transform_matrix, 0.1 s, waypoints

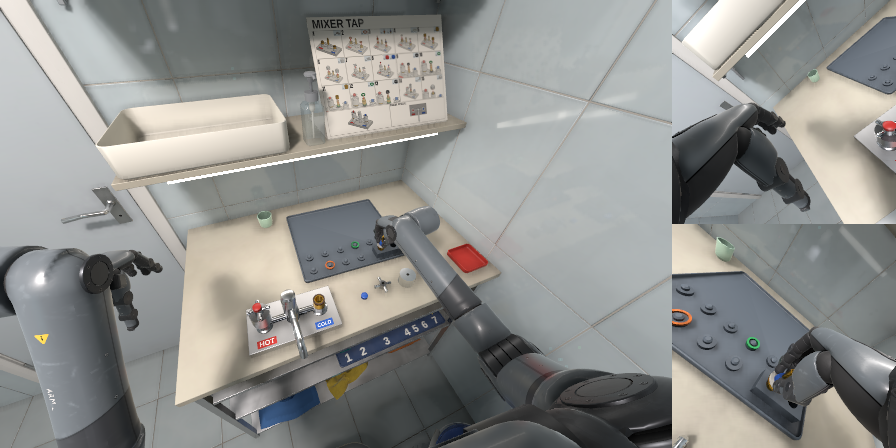R 642 -328 67, 7 2 -100, 99 15 8, 7, tips 17 34 123, 24 58 124, 6 58 125, -13 42 57. L 468 267 272, 0 0 -100, -100 0 0, 96, tips 17 13 122, 29 -106 123, 6 -107 125, -18 -107 121. Base. Camera 131 -22 681, 71 -19 -68, -26 -96 0
right matrix: -0.151 0.986 0.075 0.642 0.988 0.150 0.020 -0.328 0.009 0.077 -0.997 0.067; gripper: 0.007; thumb: 0.017 0.034 0.123; index: 0.024 0.058 0.124; middle: 0.006 0.058 0.125; ring: -0.013 0.042 0.057
left matrix: 0.000 -1.000 -0.002 0.468 -1.000 0.000 -0.002 0.267 0.002 0.002 -1.000 0.272; gripper: 0.096; thumb: 0.017 0.013 0.122; index: 0.029 -0.106 0.123; middle: 0.006 -0.107 0.125; ring: -0.018 -0.107 0.121
base: 0.000 0.000 0.000

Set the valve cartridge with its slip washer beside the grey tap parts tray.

right matrix: -0.151 0.986 0.073 0.642 0.988 0.150 0.021 -0.328 0.009 0.076 -0.997 0.058; gripper: 0.000; thumb: 0.022 0.068 0.107; index: 0.023 0.040 0.116; middle: 0.006 0.038 0.114; ring: -0.013 0.043 0.057
left matrix: 0.000 -1.000 0.000 0.468 -1.000 0.000 0.000 0.266 0.000 0.000 -1.000 0.272
base: 0.000 0.000 -0.001
